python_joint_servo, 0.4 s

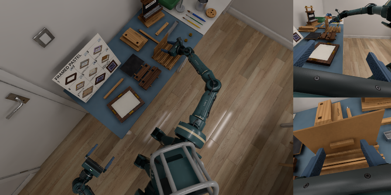R joints 76 90 -91 60 -27 29 -65, 490 -721 101, 88 -6 -47, -7 -100 -1, 74. L joints 31 49 -16 111 -46 70 -67, 398 134 225, -6 -100 -7, -98 8 -20, 110. Torso joints 254. Base. Camera 250 -77 1154, 13 -20 -97, -84 -55 0
right.servo_j([1.329, 1.577, -1.594, 1.047, -0.473, 0.514, -1.127])
right.gripper.move(0.074)
left.servo_j([0.535, 0.847, -0.274, 1.932, -0.810, 1.217, -1.178])
left.gripper.move(0.110)
torso.move(0.254)
base.move(0.000, 0.000, 0.000)

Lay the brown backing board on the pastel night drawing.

right.servo_j([1.305, 1.525, -1.603, 0.995, -0.441, 0.501, -1.145])
